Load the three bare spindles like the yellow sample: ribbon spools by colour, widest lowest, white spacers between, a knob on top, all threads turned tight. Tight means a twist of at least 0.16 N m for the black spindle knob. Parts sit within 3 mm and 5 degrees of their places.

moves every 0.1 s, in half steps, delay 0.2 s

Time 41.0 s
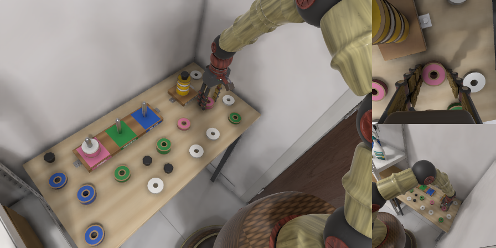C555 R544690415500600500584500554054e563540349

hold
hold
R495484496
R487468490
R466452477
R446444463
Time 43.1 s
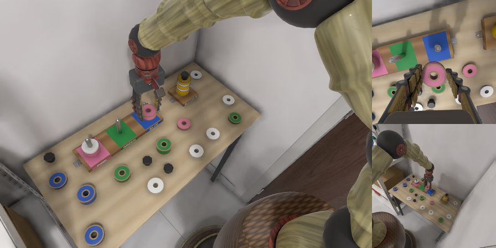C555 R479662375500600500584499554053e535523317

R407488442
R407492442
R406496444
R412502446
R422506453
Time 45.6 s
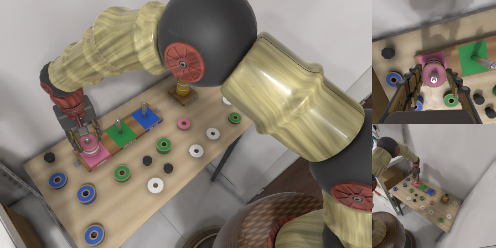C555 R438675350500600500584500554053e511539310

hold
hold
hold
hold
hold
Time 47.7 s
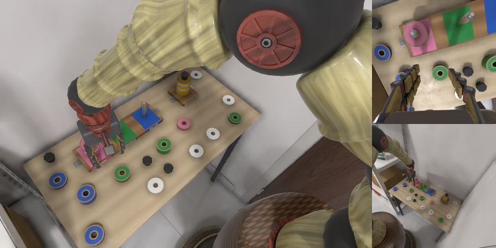C555 R463669334499600500586501550065e527521300

R603516465499506497500
R601522466
R593530469500504500500
R579536472500504500500
R553534481501504498500
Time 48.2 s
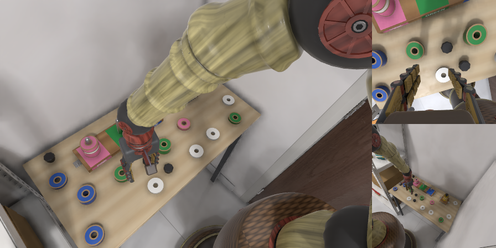C555 R488674326499600500588501547065e537516297

R527528492501504498500
R512516496
R505504498
hold
hold
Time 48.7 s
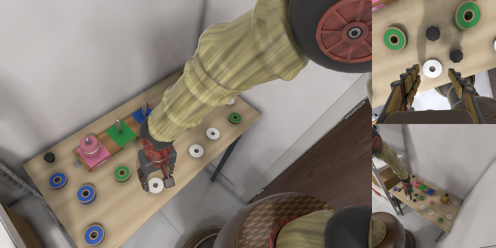C555 R495681324500600500590500544065e537518298

R502506496
R498516495
R499530493
R498536495
R502534496
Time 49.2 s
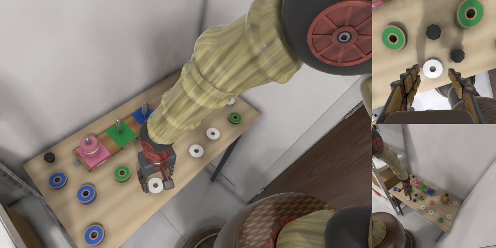C555 R495684323500600500590500544065e534521298

R501524498
R503510499
hold
hold
R503498499500500500474
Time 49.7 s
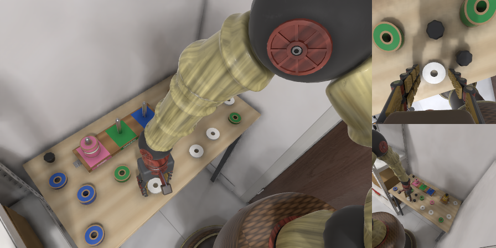C555 R494690322500600500590500544065e531525300

hold
hold
R503496499
hold
hold
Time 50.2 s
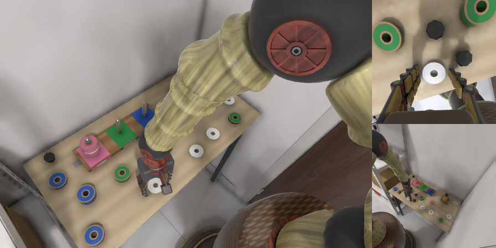C555 R494690322500600500590500544063e531525300

hold
hold
hold
hold
hold
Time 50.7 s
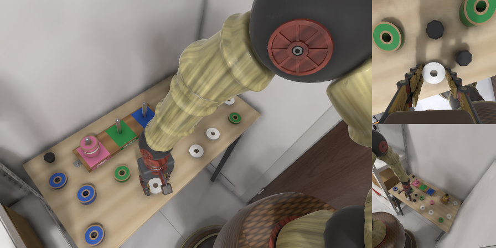C555 R494690322500600500590500544051e531525300

hold
R497482501
R490466504
R470448514499498502500
R453438524
R433434535500496500500
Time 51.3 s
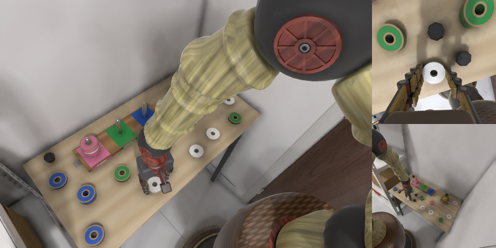C555 R493686323500600500590500544050e533522299

R421436539500496500500
R416442541500496500500
R413446542500496500500
R413450544500494500500
R410452545
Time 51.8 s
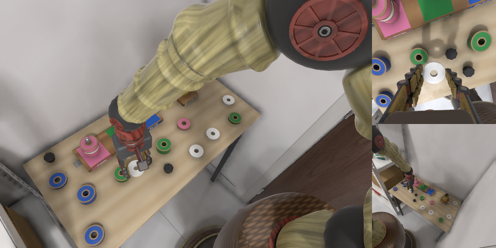C555 R474671332500600500588500547050e530520300

R410456545501496503500
R410462545501496503500
R413476542501494503500
R421490539
R440502529500496500500
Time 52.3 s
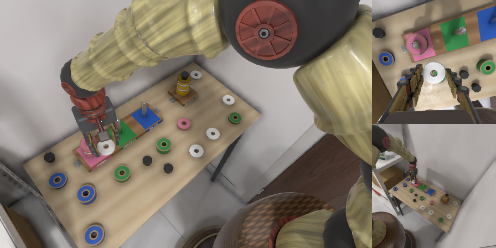C555 R450661344500600500586500551050e521526304

R461504521501496503500
R483502510501498503500
hold
hold
hold
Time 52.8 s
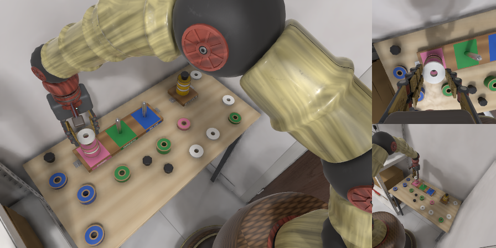C555 R438662350500600500585500553050e515532307

R503504499
R501512498
R503518499
R503518499
R503520499
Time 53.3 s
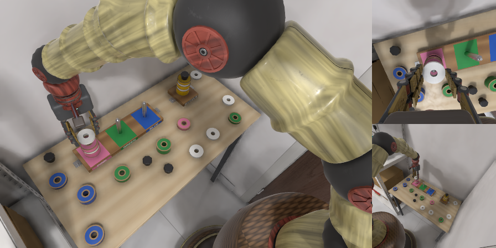C555 R438664350500600500585500553050e514533308

R503520497
R503520499
R503518499500500500515
R503510499
hold
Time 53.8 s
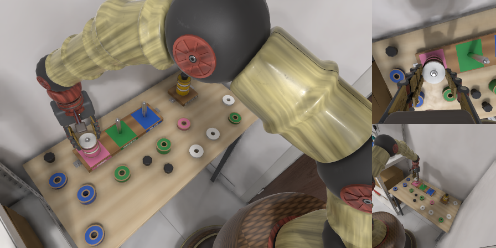C555 R438670350500600500585500553050e512537309

R503496499
hold
hold
hold
hold
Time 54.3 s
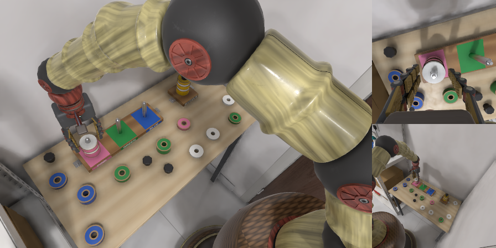C555 R438671350500600500585500553065e512537309

R508482497
R517466496
R542448504501500503503
R567444515
R590456529500500500500
R601474540
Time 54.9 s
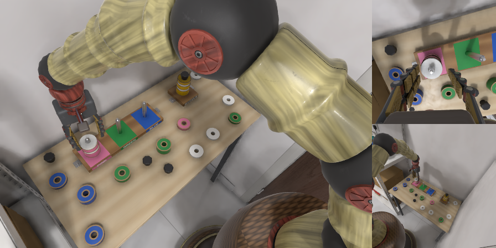C555 R443665350499600500585500553065e519529307

R604496547
R604506547
R604514547
R604514547
R604520547
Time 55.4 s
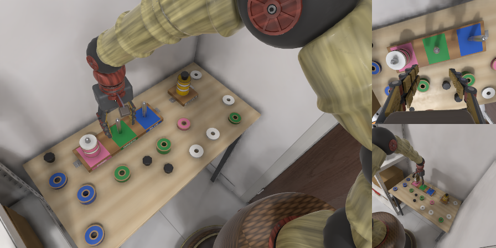C555 R468662362499600500585501553068e532522312

R601522548
R601526548
R601526548
R601526548
R600528546
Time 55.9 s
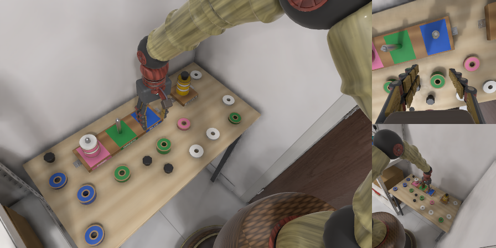C555 R494668374499600500585501553068e543522320

R593534543
R582538538
R555536525
R530532512
R510520502
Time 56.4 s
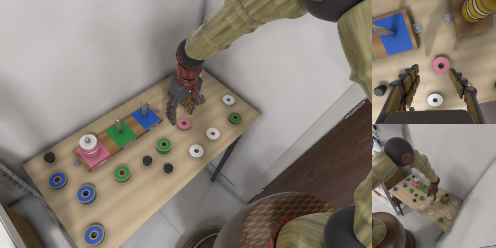C555 R517677386500600500585501553068e551526329

hold
hold
hold
R500504500
R498516499
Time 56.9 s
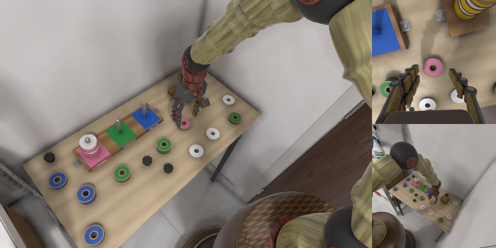C555 R519681387500600500585500553068e551528331

R499530497
R499536497
R501532498
R503522499
R503510497
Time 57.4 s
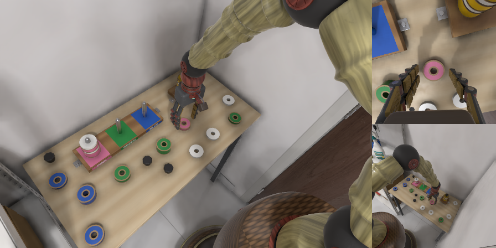C555 R518688387500600500585500553068e549533334

hold
hold
R503496499500500500474
hold
hold
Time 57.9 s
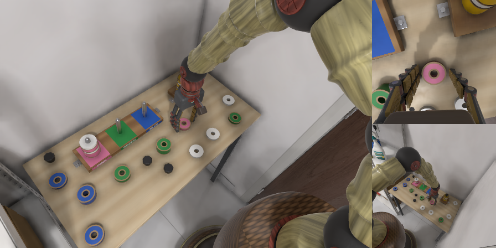C555 R518690386500600500585500553068e548534334

hold
hold
hold
hold
hold
hold
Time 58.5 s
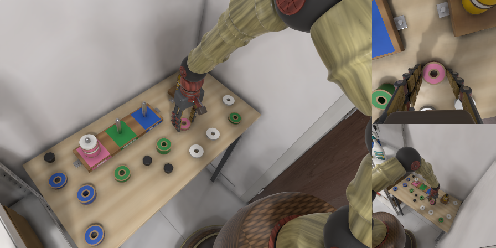C555 R518690386500600500585500553054e548534334

hold
hold
hold
R497484497
R488468493
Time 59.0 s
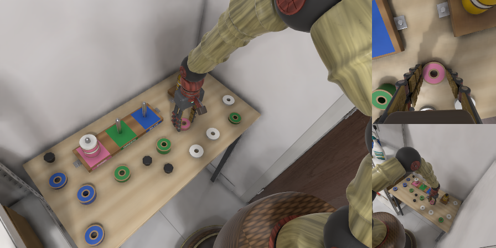C555 R518690386500600500585500553054e548534334

R466450482
R448444470
R430442460
R419444455499498502500
R413450455
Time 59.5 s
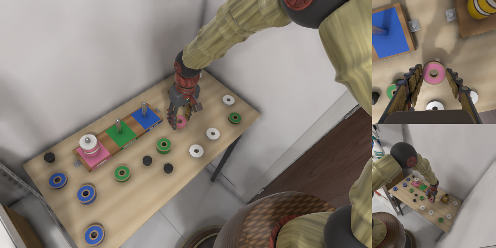C555 R510681382500600500585499553054e545527327

R411454454
R409460454
R407462453
R407466453
R406466455
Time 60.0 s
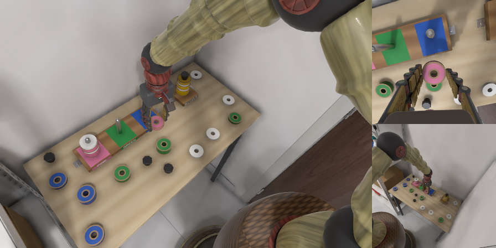C555 R487669370500600501584500554054e537523317

R404468456
R403470458
R401474457
R402480459
R405488463
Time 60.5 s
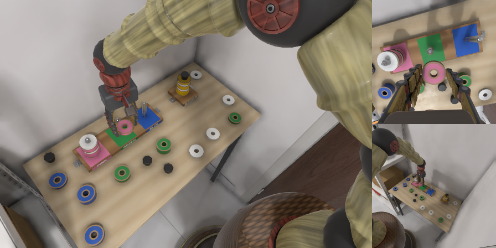C555 R462662359500600500584500554054e526525310

R414498467
R435502473
R460502481
R482498490
hold
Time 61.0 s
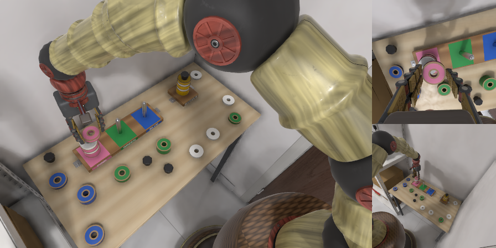C555 R440662350500600500584500554053e516531307

hold
hold
R502506501
R501514503
R502520501
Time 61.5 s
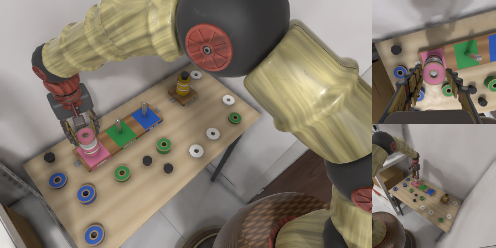C555 R438662350499600500584501554053e515532307

R502520501
R503520499
R503518499500500500515
R503510499
hold
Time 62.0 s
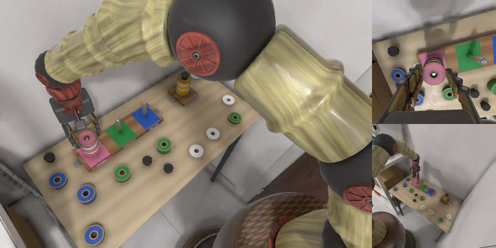C555 R438668350500600500584500554053e513535308

hold
hold
hold
hold
hold
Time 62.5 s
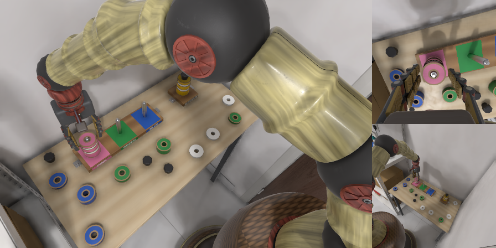C555 R438669350500600500584500554069e513536309

R496488505
R485478509500498500500
R463470511500480500500
R442472504500458500480
R422488489500440500500
R414508477500432500500
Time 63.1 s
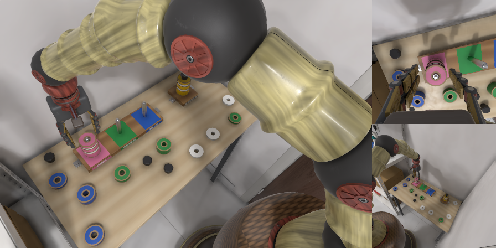C555 R433665352500600500579500561068e510538309

R416530467502426501500
R422544468501424503500
R439554470500426504500
R454554476498430504500
R473544487499436502500
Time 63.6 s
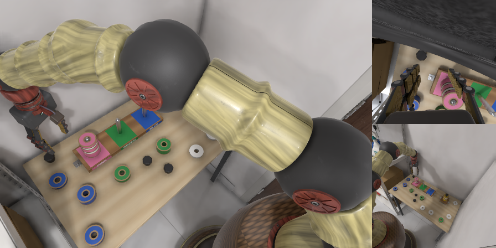C555 R412672346501600500528500596057e496555307

R488532493499444502500
R497516497499466502500
hold
R500498500500498500500
hold
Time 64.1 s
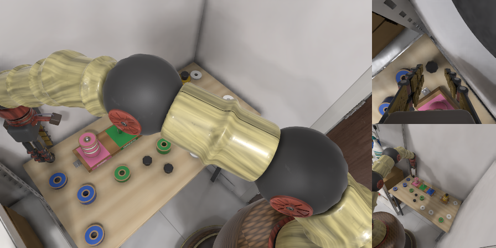C555 R406681343499600500484500599048e493562307

R503498497
R500502494
R499510491
R498522490
R499530493
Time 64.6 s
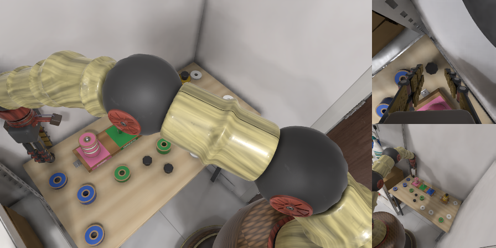C555 R405682343499600500483499599048e493562306

R502528494
R503520497
R504510500
hold
hold
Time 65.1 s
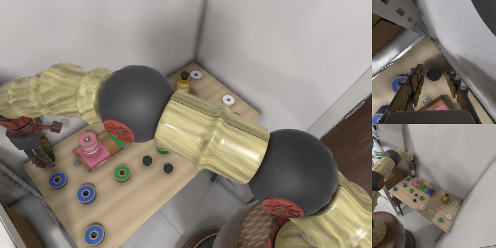C555 R405689342500600500484500599048e491567306

R503494499500500500472
hold
hold
hold
hold
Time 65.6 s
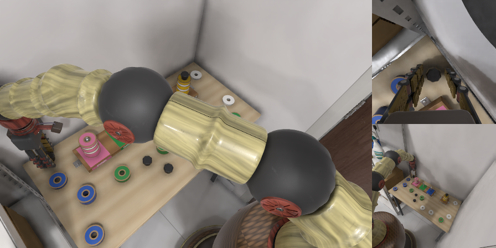C555 R405689342500600500484500599046e491567306

hold
hold
hold
hold
hold
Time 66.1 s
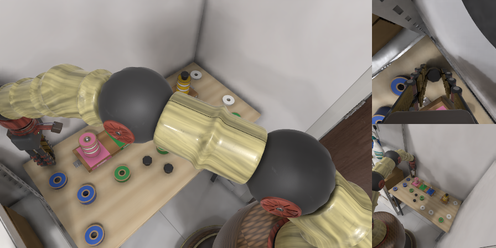C555 R405689342500600500484500599032e491567306

R505486498
R507476499500496500500
R513458501500476500500
R521448502498452499500
R530434506498432499500
